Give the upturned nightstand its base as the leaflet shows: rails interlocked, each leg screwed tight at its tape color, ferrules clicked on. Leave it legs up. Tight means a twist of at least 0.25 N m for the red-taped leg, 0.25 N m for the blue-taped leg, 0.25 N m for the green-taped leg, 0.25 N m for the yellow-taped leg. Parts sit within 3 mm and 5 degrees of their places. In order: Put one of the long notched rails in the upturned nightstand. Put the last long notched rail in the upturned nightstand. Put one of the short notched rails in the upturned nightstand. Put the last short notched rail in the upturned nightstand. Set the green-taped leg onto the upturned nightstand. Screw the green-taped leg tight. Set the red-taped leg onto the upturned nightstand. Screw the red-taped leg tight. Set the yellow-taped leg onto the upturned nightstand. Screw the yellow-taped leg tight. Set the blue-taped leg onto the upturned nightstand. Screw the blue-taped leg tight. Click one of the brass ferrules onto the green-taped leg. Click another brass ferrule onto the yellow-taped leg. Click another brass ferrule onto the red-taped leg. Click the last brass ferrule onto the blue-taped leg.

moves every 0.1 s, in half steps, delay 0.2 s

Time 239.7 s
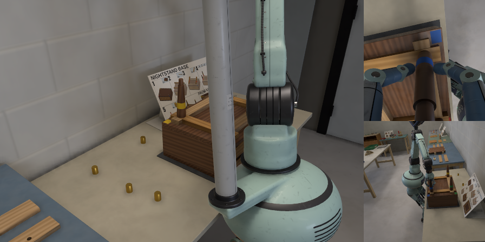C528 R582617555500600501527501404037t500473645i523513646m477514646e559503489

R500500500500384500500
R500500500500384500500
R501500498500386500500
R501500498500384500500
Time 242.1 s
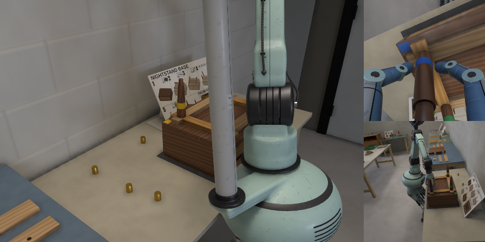C528 R582617555500600500400500501041t500472647i525514646m475515646e559503489

hold
R500500500500502500500t500505500m504498500
Rt500505500i496498500m504497500
R500500500500502500500t500505500i496498500m504497500
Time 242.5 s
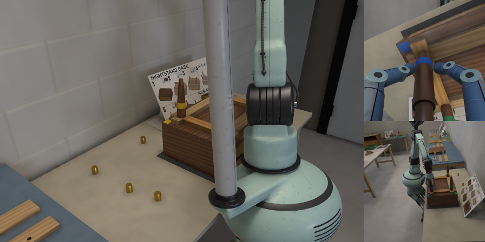C528 R582617555500600501400500501034t500476647i522512646m478513646e559503489

R500500500500506500500t500503500i496498500m504497500
R500500500500516500500t500500499i496498500m500499500
R500500500500532500500t500508497i493496497m508495497
R500502500500564500500t500522489i476486485m525485485
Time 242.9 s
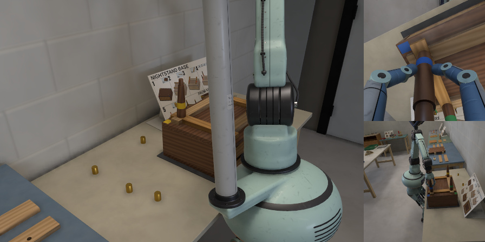C528 R582617555500600501400500505028t500479647i519511647m481512647e559503489

R500502500500596500500t500533480i464480470m537478469
R500500500500612500500t500528483i467483475m533479474
R498500499500616500500t500530481i464481471m535477470
R498500499500616500500t500533479i461480466m537475466
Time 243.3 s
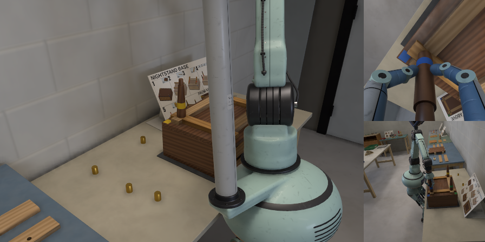C528 R583617555500600501417500556023t500481646i518509646m483512646e559503489

R498500499499616502500t500534477i459479463m539474463
R500500500501616503500
R499498502500616500500i459479464
R500498500500616500500
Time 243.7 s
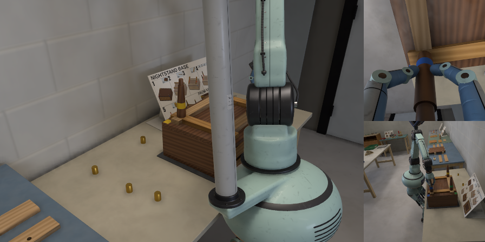C528 R582618555500600501490499599023t500482646i517509646m483512646e559503489

R500500500500614500500
R500500500500616500500
R500498500500618500500
R500500500500616500500
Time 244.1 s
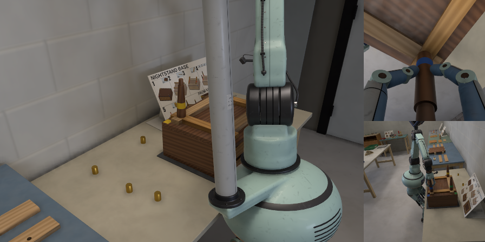C528 R582618555500600501568499573023t500482646i517509646m483512646e559503489

R500500500500614500500
R501498498500614500500i459480463
R500500500502608501500
R500500500502570501500i456484463m535471464
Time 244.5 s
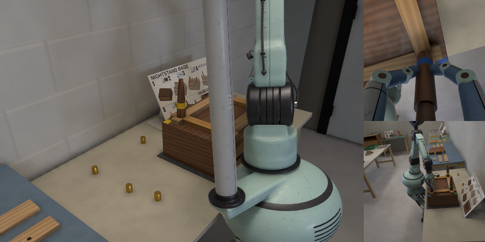C528 R582618555500600500600500496023t500482646i519507646m485513646e559503489

R502498501500528500500
Rt500533478i454489463m531466465
Rm530465464
R501498498500506500500t501533478i453491464m530464464
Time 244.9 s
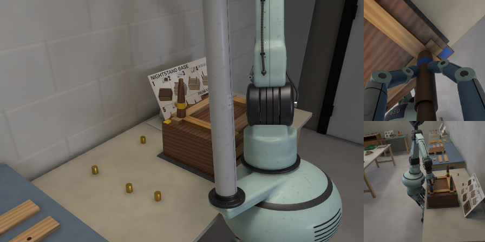C528 R582618555500600501589501455023t500482645i520503645m489517645e559503489

R501498498500544500500
R503498499500576500500t501533478i453492464m530463463
R501498498498560499500
Rt501533478i453496465m528460463
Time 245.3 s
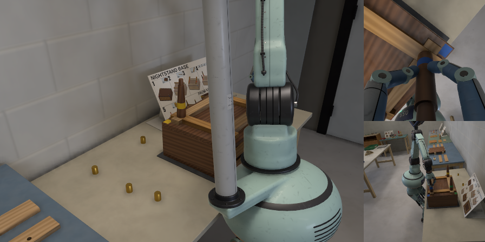C528 R582618555500600501578501438023t500482645i520502645m489517645e559503489

Rt501533478i454498466m527458463
Rt502533478i454499466m527457462
R499498494500502500500t501526485i461497474m528464467
Rt500509496i486497494m512486492
Rt500499500i501500500m499501500
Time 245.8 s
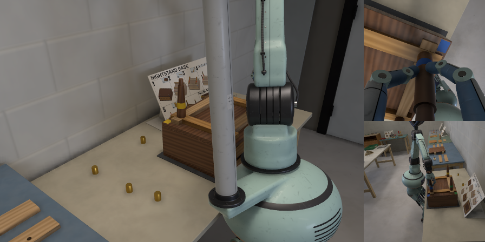C528 R582618556500600501566500425022t500482645i518501644m489519645e559503489

Rt500497500i502502500m497501500
Rt500496500i503504500m495502500
hold
hold
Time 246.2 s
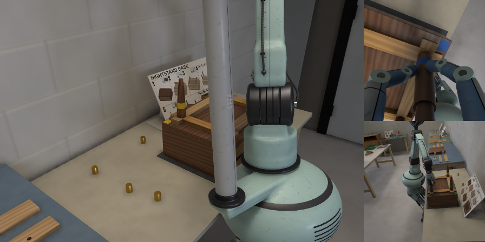C528 R582618555500600501566501425027t500479646i521500645m489520645e559503489

hold
Rt500501499
hold
Rt500501500i499500500
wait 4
R500502500
Ri499500499
hold
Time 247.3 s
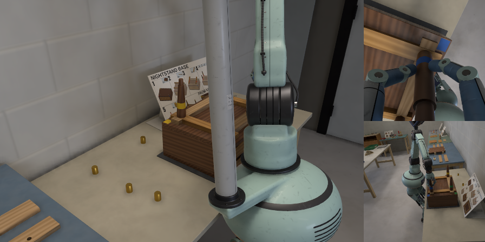C528 R582618555500600501566501425032t500477646i523503645m485521645e559503489

Rt500500499
hold
R500496500t500495500i503505501m495500501
R500478500t500494501i504508501m493497501
R500454500i503511501m492496501
R500426500t500497501i501507501m494495501
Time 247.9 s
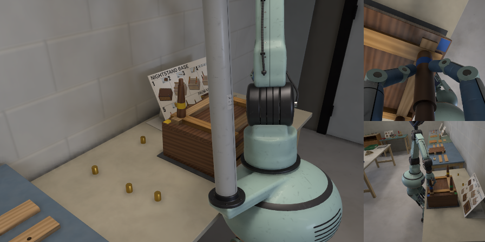C528 R582618555500600501566500425033t500477645i523504645m484521645e559503489

R496410502i500504501
R477420506500498500500m498498500
R452448514500496500500
R428492522498494499500i500501500m499499500
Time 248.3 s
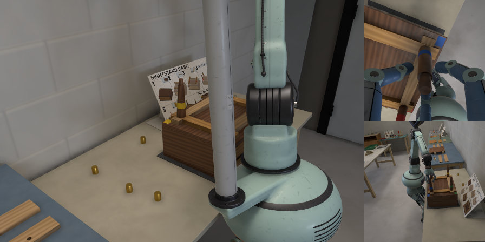C528 R582603555500600501566501425042t500471646i526514646m476516646e557500482

R412530523498492499500
R406546526499492502500
R406546526501492503500
R405544523502492501500
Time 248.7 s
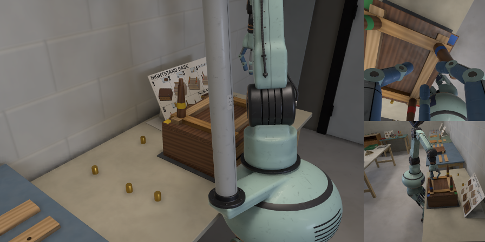C528 R568600559501600500569500428042t500471646i526515646m475515646e553500481

R402546521502492501500
R403546519501492503500
R402546517499490502500
R403546515502490501500
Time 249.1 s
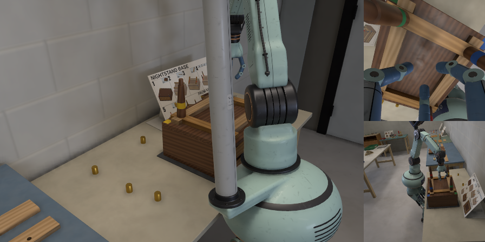C528 R547609564501600501573500432042t500471646i526515646m475515646e548503488

R402546514502492501500
R400546510501492503500
R402546507501492503500
R402546502502492501500
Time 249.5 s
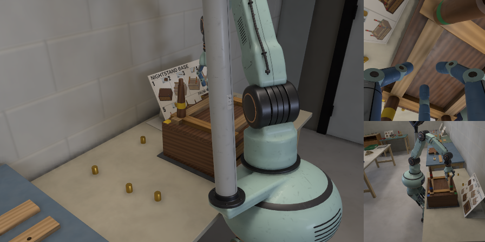C528 R526619567501600500577500437042t500471646i526515646m475515646e540509495

R402546499502492501500
R402546495499492502500
R402548492499492502500
R402546488502492501500
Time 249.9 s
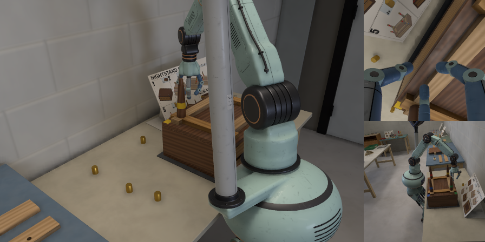C528 R504629567500600501581500442042t500471646i526515646m475515646e530517501

R405544484502492501500
R404544482501492503500
R404546482501492503500
R404546482502490501500
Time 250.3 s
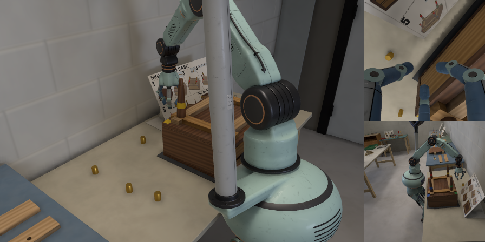C528 R483639564500600500585500447042t500471646i526515646m475515646e519525505

R407548481500492500500
R420562483499494502500
R438574488501494503500
R466568494
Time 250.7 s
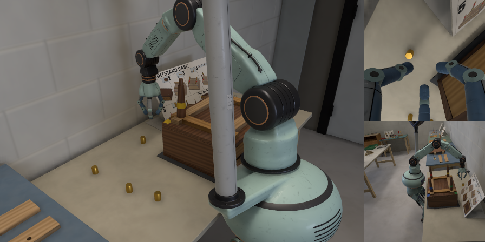C528 R462649560500600500588500452042t500471646i526515646m475515646e507537506

R487552498
R498526499
R500510500
hold
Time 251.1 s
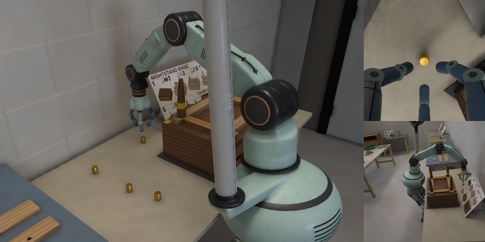C528 R453663558500600500589500455042t500471646i526515646m475515646e500548508

R502500501
R502502501
R501518498
R501536498
R501552498
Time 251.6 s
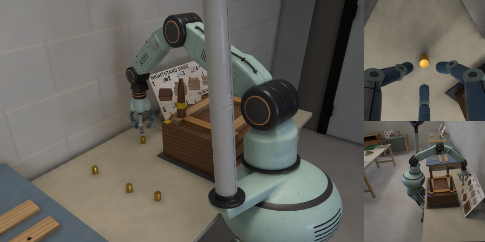C528 R453665558499600501589501455042t500471646i526515646m475515646e500549508

R500558500
R500550500
R500532500
R500516500
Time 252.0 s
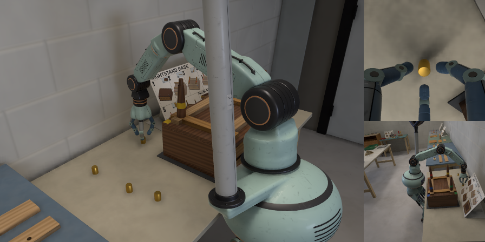C528 R453675558499600500589501455042t500471646i526515646m475515646e498555510

hold
hold
hold
Rt500504500i496498500m504498500
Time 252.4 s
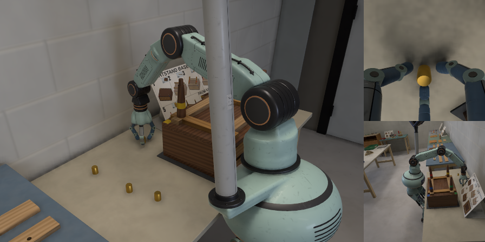C528 R453679558499600501589501455042t500471646i526515646m475515646e498559511

hold
Rt500504500m504498500
Rt500504500i496498500m504498500
Rt500504500i496498500m504498500
Rt500504500m504498500
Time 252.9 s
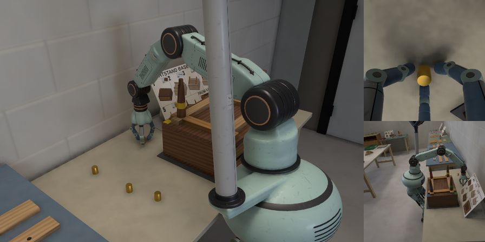C528 R453679558499600501589501455035t500475646i522513646m478513646e498558511

Rt500504500i496498500m504497500
Rt500504500i496498500m504497500
Rt500504500i496498500m504497500
Rt500502500i496498500m504497500
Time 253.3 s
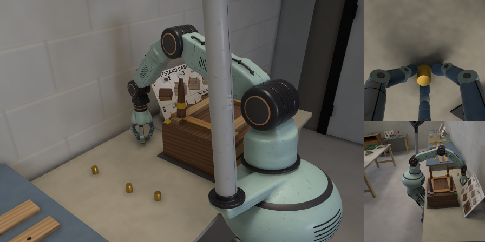C528 R453679558499600501589501455026t500479646i519511646m482511647e498558511

Rt500501500i500499500m501499500
Rt500505498i494496497m507496496
Rt500510495i488493493m513493492
Rt500514493i484491491m517490490
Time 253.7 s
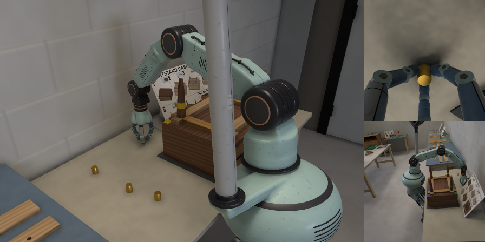C528 R453679558499600501589501455021t500481647i516510647m484509647e498558511

Rm515491491
Rt500510495i487493493m512492493
Rt500508497i489495495m509493495
hold
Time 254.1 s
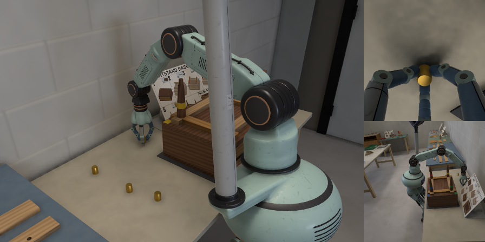C528 R453679558499600501589501455018t500483646i515509646m486509646e498558511

hold
R500478500
R500454500
R500426500
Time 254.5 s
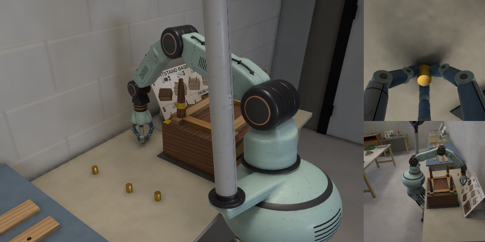C528 R453679558499600500589501455019t500482646i515509646m486508646e498558511

R500410500
R500420500t500509495i489494494m510493494
R500444500t500511495i487493493m512492493
R500472500t500509495i489494494m510493494
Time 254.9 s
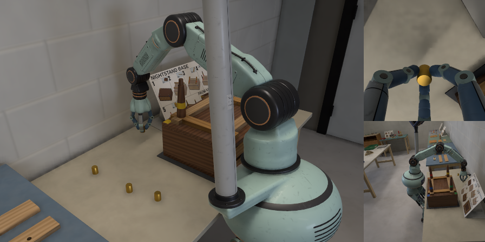C528 R453662558499600501589502455019t500482646i515509646m486508646e500548508

Rt500508496i490495495m510493495
hold
hold
R499478502
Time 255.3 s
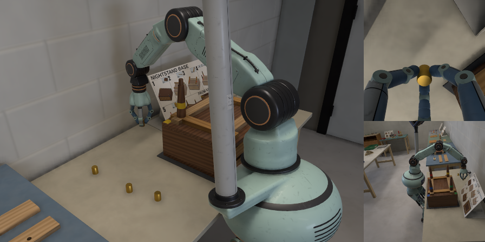C528 R453657558499600501589501455019t500482646i515509646m486508646e502543506

R502454501
R509426504
R522410507
R537404513t500509496i489494494m511493494
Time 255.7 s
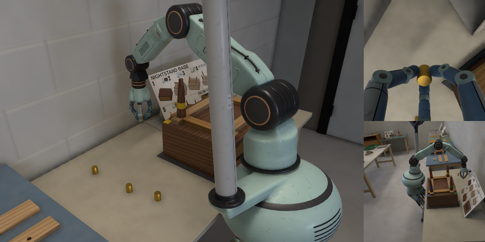C528 R454651558499600501589501455019t500482646i515509646m485508646e503541505

R554412517
R569424522t500510495i488493493m512492493
R579438526t500512495i486492493m514491492
R586444529499502497500i486492492m515490491
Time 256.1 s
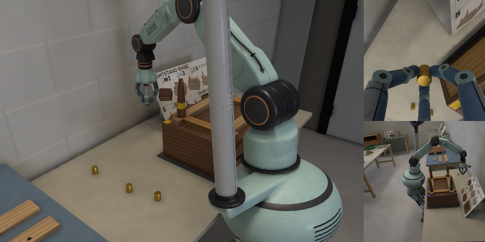C528 R463631561499600501589502455018t500482646i515509646m485508646e510529502

R591450530t500511495i487493493m513491492
R591452530498500499500t500510496i489494495m511492494
R588452530t500509496
R590450531t500508496i490495495m510493495
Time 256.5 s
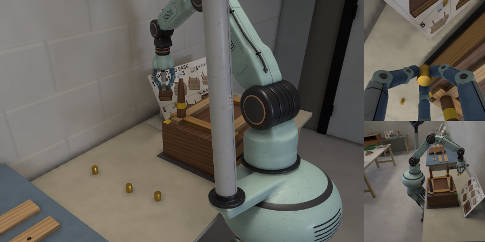C528 R482619568499600501589501454018t500483646i515509646m486508646e521520500

R589452528
R591450530
R589452528t500509496i489494495
R591452530i490495495
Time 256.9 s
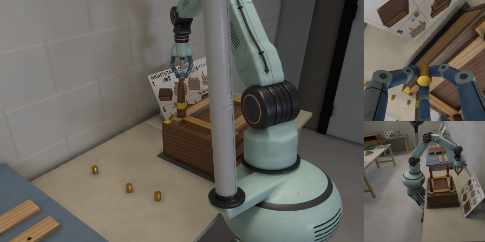C528 R501609574499600500589501454019t500482646i515509646m485508646e531515499

R588452530i489494495m511493494
R590452531i490494495m510493494
R591452530
R589452528m511493494
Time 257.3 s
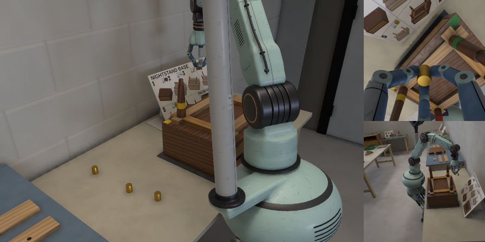C528 R520598581499600500589501454019t500482646i515509646m485508646e539512499

R583458527m510493495
R559484520i490495495
R531508511t500510496i488494494m511492494
R513512506t500509497i490495495m510493495
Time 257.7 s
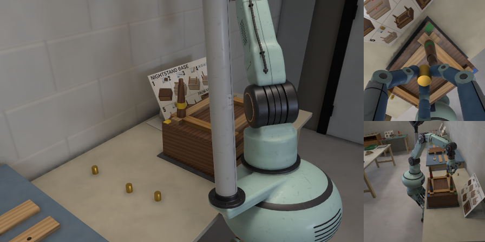C528 R539589587499600500589501454019t500482646i515509646m485508646e546512501

hold
Ri490494495
hold
R499502497
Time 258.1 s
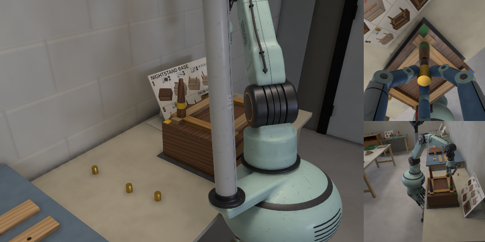C528 R541591588500600500589500454019t500483647i515509646m485508646e547513503

R499508497
R499512497502500501500
R501514498
R500512500
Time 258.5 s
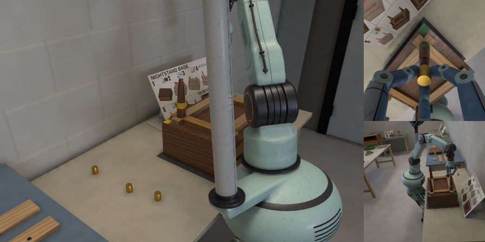C528 R541592588500600500589500454019t500483647i515509646m485508646e547513503

R500512500
R500510500
R500506500
hold
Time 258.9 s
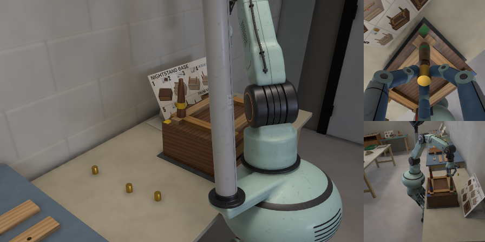C528 R541595588499600501589501454019t500483647i515509646m485508646e547513503

hold
R500512500499500502500t500512494i487493493m513491492
R500522500t500519489i478487486m523486485
R501524503t500525484i471483478m530482477
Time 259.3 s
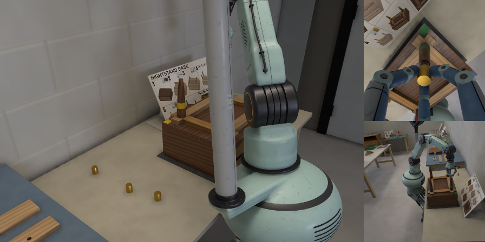C528 R541595588499600501589501454019t500483647i515509646m485508646e547513503

R500520500
R500518500i471483478
R500518500
R500524500499500502500t500527483i468481474m533480473
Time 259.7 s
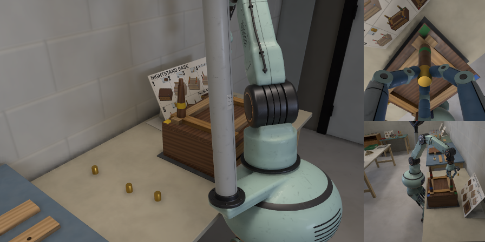C528 R541600588499600501589501454017t500484645i514509645m486508646e547515504

R500528500t500529480i465479469m536478468
Rt500532478i462477465m539477463
Rm539478463
R500514500
